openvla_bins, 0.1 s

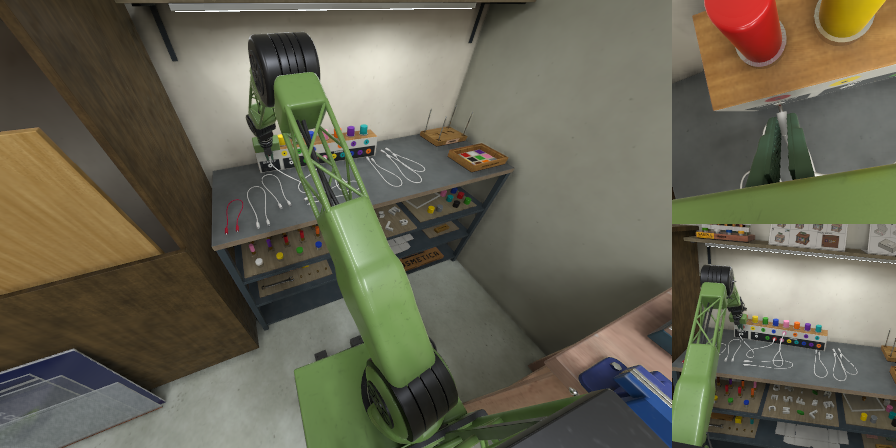R -328 -324 1116, -13 33 94, 96 -20 20, 10. Base. Camera 648, 0 -71 -71

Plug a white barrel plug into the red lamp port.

127 126 129 128 128 128 0 128 128 128
